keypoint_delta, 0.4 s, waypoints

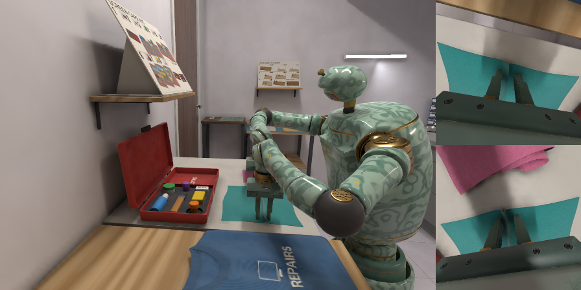R 172 413 942, 0 100 1, 99 0 -11, 23. L 149 413 710, 0 100 -1, -99 0 11, 23. Base. Camera 427, 0 24 97, 100 -1 0

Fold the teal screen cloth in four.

R500503500511499499488499501 L500503500511499499487499502 B500500500
